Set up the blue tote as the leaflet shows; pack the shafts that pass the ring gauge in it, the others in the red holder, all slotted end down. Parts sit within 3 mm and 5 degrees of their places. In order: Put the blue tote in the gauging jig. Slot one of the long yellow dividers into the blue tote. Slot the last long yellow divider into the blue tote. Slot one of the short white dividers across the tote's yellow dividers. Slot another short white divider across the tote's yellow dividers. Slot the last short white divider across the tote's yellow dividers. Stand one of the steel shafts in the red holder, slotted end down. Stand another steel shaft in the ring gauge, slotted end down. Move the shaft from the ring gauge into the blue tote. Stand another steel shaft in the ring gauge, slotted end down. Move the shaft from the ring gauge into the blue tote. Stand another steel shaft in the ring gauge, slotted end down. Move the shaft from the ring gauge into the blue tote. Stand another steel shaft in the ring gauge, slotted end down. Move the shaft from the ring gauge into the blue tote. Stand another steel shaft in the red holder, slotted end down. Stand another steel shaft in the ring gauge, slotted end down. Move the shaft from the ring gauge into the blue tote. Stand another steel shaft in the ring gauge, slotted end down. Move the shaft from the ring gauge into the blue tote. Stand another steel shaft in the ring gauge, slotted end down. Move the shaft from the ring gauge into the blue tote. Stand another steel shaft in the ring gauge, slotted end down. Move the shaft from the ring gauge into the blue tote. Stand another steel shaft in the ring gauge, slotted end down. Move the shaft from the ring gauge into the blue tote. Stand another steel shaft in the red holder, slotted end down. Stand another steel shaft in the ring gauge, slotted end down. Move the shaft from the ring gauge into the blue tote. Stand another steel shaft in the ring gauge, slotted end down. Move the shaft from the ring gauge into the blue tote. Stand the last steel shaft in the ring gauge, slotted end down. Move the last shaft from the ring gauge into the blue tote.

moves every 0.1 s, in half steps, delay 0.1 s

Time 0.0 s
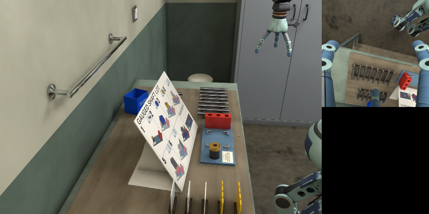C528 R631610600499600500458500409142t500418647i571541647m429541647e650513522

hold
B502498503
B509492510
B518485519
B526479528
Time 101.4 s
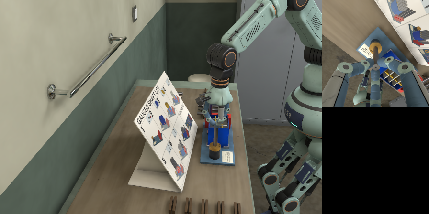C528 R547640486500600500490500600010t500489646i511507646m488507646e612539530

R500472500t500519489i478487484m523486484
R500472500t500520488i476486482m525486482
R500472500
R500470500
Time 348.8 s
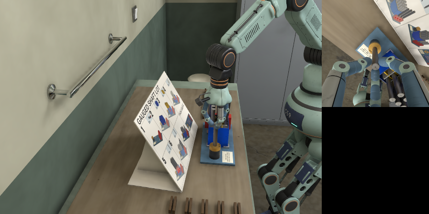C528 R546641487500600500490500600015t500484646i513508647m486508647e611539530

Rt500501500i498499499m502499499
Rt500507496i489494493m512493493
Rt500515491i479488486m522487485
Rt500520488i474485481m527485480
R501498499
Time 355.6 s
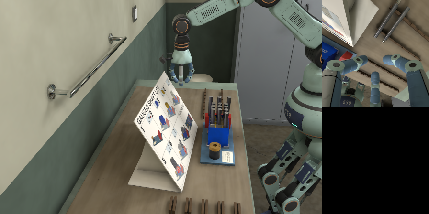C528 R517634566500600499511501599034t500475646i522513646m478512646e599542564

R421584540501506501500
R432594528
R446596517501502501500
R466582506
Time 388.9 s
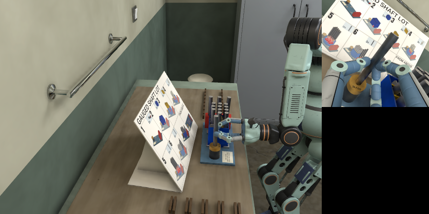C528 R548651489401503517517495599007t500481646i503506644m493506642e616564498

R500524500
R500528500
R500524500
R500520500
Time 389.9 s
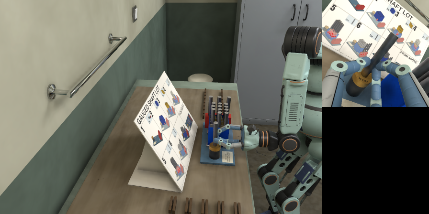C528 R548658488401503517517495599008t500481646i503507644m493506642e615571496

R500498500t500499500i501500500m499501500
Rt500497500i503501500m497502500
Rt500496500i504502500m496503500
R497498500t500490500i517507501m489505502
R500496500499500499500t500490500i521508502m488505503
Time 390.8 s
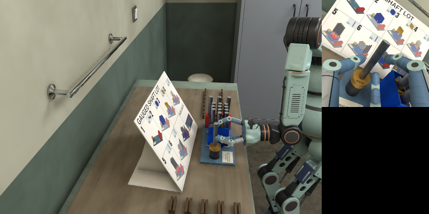C528 R549653488401511512512499599039t500471646i524514646m477513646e616564499

R524486504476478451500
R523490506472480446500
R516490504472482444500
R510486504472484444500
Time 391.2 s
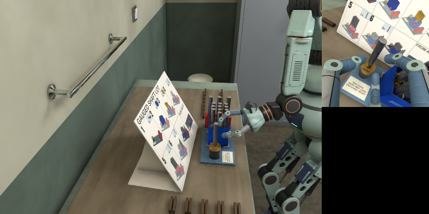C528 R555651489412546491499516599040t500472646i525514647m476514646e621542514

R501482504474486443500
R490480504479486445500
R480476503486486449500
R473472501491486452500
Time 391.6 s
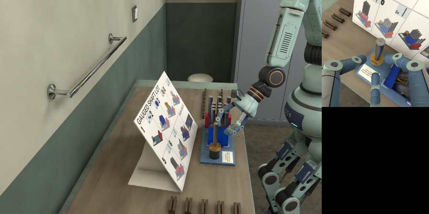C528 R555648489438574473499533594040t500472646i525514647m476514646e625527533

R469470500500486455500
R467472501508484458500
R470474496518482459500
R475476492525482460500
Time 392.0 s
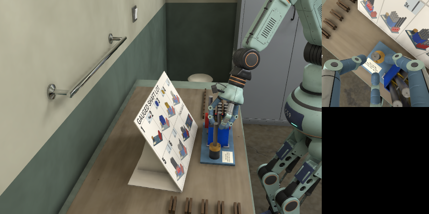C528 R550643489468590470499532595040t500472646i525514647m476514646e624525541

R480480492534484463500
R486484489538486467500
R491494492534490477500
R497504494525494486500
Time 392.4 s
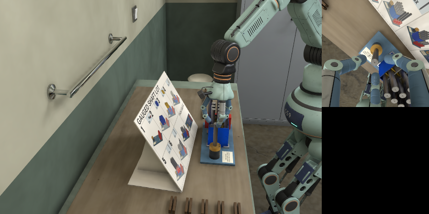C528 R547639487495600491493508599040t500472646i525514647m476514646e615533535

R500506497514496491500
hold
hold
hold
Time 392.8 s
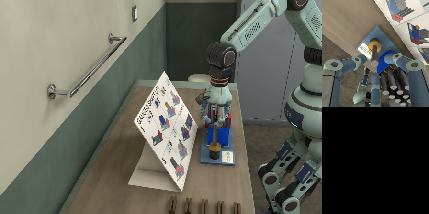C528 R547640487500600500491500600040t500472646i525514647m476514646e612539530

R499504496t500504500i496498500m504498500
R496506493
R497504494t500504500i496498500m504497500
Rt500504500i496497500m504497500
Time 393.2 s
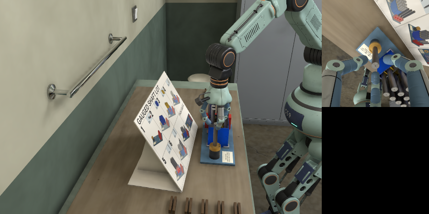C528 R546640486500600500491500600033t500476646i522513647m479513646e611539530

Rt500504500i496497500m504497500
Rt500504500i496497500m504498500
Rt500504500i495498500m504498500
Rt500504500i495498500m504498500
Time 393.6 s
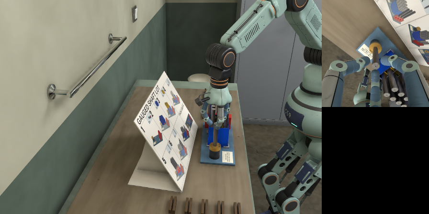C528 R546640486500600500491500600023t500480646i517510647m483510647e611539530

Rt500504500i495498500m504498500
Rt500504500i495497500m504498500
Rt500504500i495497500m504497500
Rt500504501i500500499m501500500
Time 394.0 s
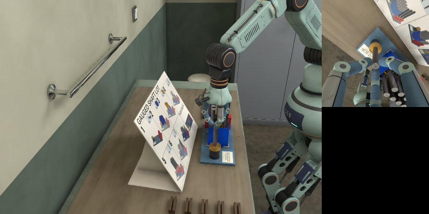C528 R546640486500600500491500600014t500485646i513508647m487508647e611539530

Rt500503499i494497497m505497497
Rt500510494i484491490m515492490
Rt500517489i476485483m524486483
Rt500513492i480488487m519489488
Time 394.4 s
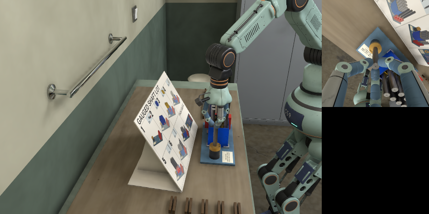C528 R546640486500600500491500600011t500487646i512507646m488507646e611539530

R503500500i481489488
R503498500
R503494500t500513493
R501490499
R500484500
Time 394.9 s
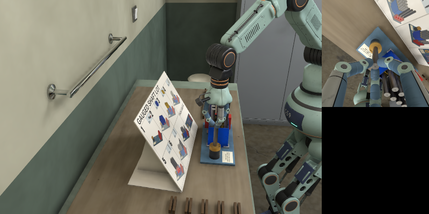C528 R547640486500600500491500600010t500487646i511506646m488506646e611539530

R500476500
R500470500t500514492i480489487m520490488
R500470500t500516491i478488485m522489486
R500472500t500518489i475487483m524487483
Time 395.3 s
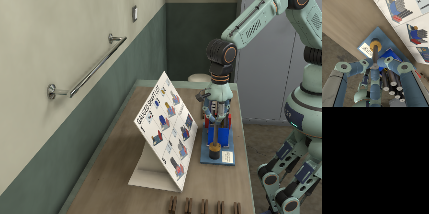C528 R547636486500600500491500600010t500487646i511506646m488506646e613538531

R500470500t500519489i474486482m525486482
R500458500
R501444504
R499440524
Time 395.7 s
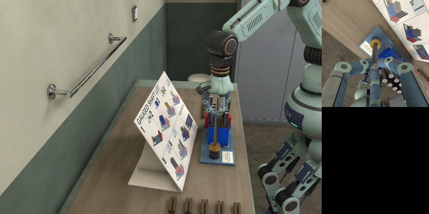C528 R546629486500600500491500600009t500487645i511506646m488506646e614535532

R496444547
R493450572
R495456585
R500472571
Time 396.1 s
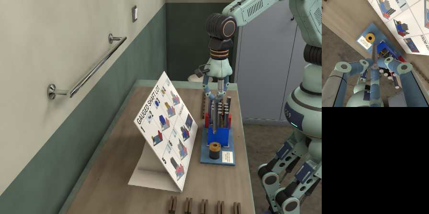C528 R546617496500600500491500600009t500487645i511506646m488506646e618530538

R509490542
R507506518
R503514506
R500510500
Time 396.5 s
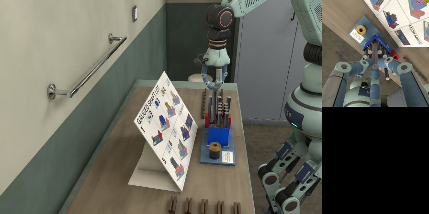C528 R547614506500600500490500600009t500487645i511506646m488506646e621526543

Ri475486482m526487482
hold
hold
R500508497504500501500
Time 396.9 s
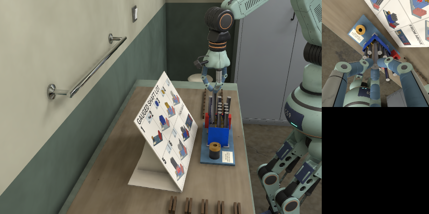C528 R547615506500600500491500600009t500487645i511506646m488506646e621526543

R500524494506500503500
R500550494
R499574496
R499584499
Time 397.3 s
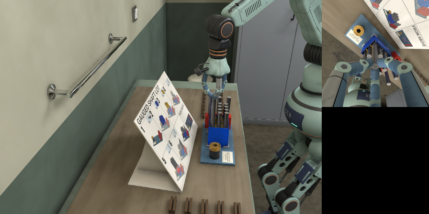C528 R546623506499600503491497600009t500487645i511506646m488506646e620528541

R500580500
R500554500
R500528500
R501514501
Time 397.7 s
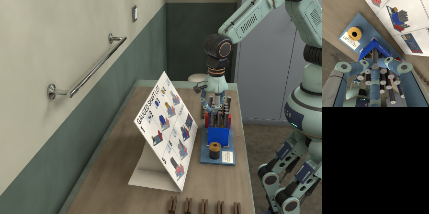C528 R546638505499600503491497600009t500487645i511506646m488506646e614532539

R501510501
hold
hold
Rt500501498i492496494m506497497
Rt500491500i506503500m501500500
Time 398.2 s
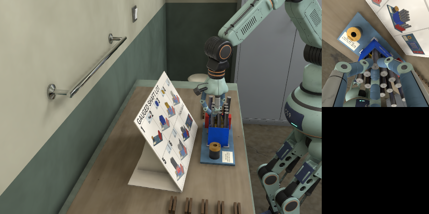C528 R546640506499600503491497600009t500487645i511506646m488506646e614533539

Rt500491499
Rt500491499i505504499m501500500
R500502500t500499500i504504500
Rt500503501i501501500
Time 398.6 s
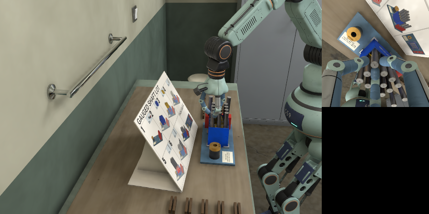C528 R546640506499600503491497600020t500477645i516509645m489506646e614533539

Ri500500501
Rt500503501i499499501
hold
hold
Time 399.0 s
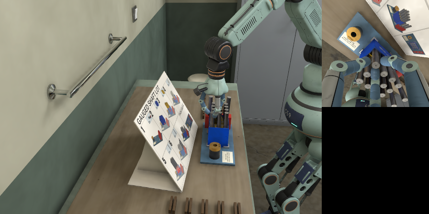C528 R546640506499600503491497600018t500481646i517510646m489506646e614533539

Rt500501500
hold
R499496499
R500478500
R500460500
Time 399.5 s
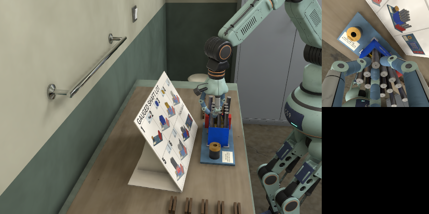C528 R546640506499600503491497600017t500482646i516510646m489506646e614533539

R500458500t500499500
R500468500
R500482500t500499501
hold
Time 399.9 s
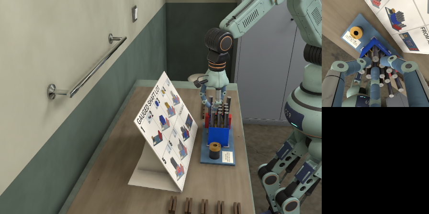C528 R546632506499600502491497600017t500482646i516509646m489506646e616530540

hold
hold
hold
hold
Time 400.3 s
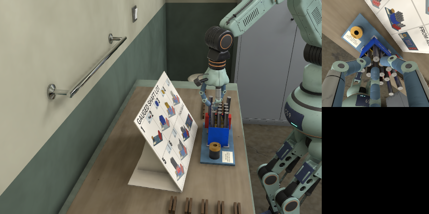C528 R546631506499600503491497600017t500481647i516509646m489506646e617530540

hold
hold
hold
hold
